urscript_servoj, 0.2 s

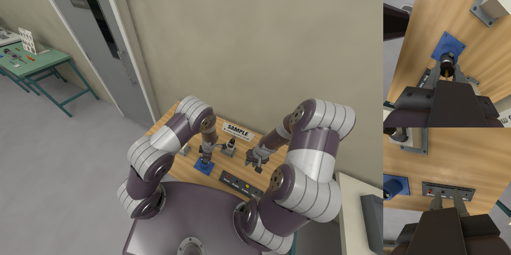R joints 14 22 29 115 0 13 -13, 354 -261 172, 0 0 -100, 0 -100 0, 30. L joints -33 32 31 99 1 18 125, 358 -8 139, -1 0 -100, 100 4 -1, 33. Torso joints 861. Base. Camera 16 13 879, 59 12 -79, 19 -98 0
servoj([0.2370, 0.3910, 0.5146, 2.0129, -0.0035, 0.2186, -0.2348]) # right
rq_move(174) # right
servoj([-0.5812, 0.5595, 0.5410, 1.7301, 0.0131, 0.3211, 2.1801]) # left
rq_move(167) # left
set_torso([0.861])
set_base([0.000, 0.000, 0.0000])

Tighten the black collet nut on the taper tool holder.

servoj([0.2368, 0.3918, 0.5144, 2.0120, -0.0037, 0.2191, -0.2345]) # right
servoj([-0.5837, 0.5580, 0.5475, 1.7264, 0.0030, 0.3188, 1.7025]) # left
rq_move(255) # left
set_base([0.000, 0.000, -0.0002])
